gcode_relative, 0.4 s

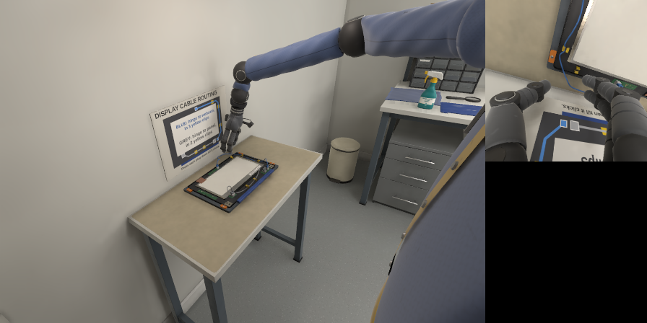R 987 -393 892, 22 9 -97, -40 92 0, 59, tips 0 -40 177, 15 38 178, -15 46 178. Base. Camera 164 329 1468, 61 -59 -52, -72 -70 -5

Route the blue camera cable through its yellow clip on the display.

G91 G1 X0.5 Y0.3 Z0.3 A0.0 B0.0 C0.0 S72.8
M100 (thumb) 0.0 -3.9 0.0
M100 (index) 0.0 -1.7 0.1
M100 (middle) 0.0 22.0 -0.5
